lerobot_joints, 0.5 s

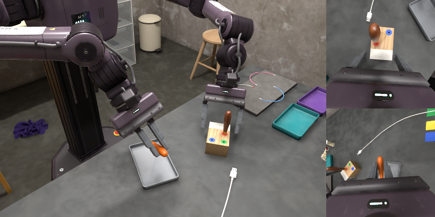R joints 98 51 -101 108 -56 -25 -20, 601 -169 108, 62 10 -78, -21 -93 -29, 16. L joints 74 30 -74 73 -65 -4 -116, 629 64 36, 24 -44 -87, -88 -47 0, 86. Torso joints 623. Camera 890 -474 551, -53 58 -61, 74 67 0
{"right_j1.pos": 97.8, "right_j2.pos": 50.6, "right_j3.pos": -100.7, "right_j4.pos": 108.3, "right_j5.pos": -56.2, "right_j6.pos": -25.3, "right_j7.pos": -19.8, "right_grip.pos": 15, "left_j1.pos": 73.7, "left_j2.pos": 30.5, "left_j3.pos": -73.9, "left_j4.pos": 72.8, "left_j5.pos": -65.1, "left_j6.pos": -3.5, "left_j7.pos": -116.1, "left_grip.pos": 79, "t1.pos": 623.0}

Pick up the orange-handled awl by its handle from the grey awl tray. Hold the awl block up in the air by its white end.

{"right_j1.pos": 97.8, "right_j2.pos": 50.6, "right_j3.pos": -100.7, "right_j4.pos": 108.3, "right_j5.pos": -56.2, "right_j6.pos": -25.3, "right_j7.pos": -19.9, "right_grip.pos": 0, "left_j1.pos": 73.5, "left_j2.pos": 29.9, "left_j3.pos": -74.2, "left_j4.pos": 72.1, "left_j5.pos": -64.5, "left_j6.pos": -3.7, "left_j7.pos": -116.4, "left_grip.pos": 42, "t1.pos": 623.0}
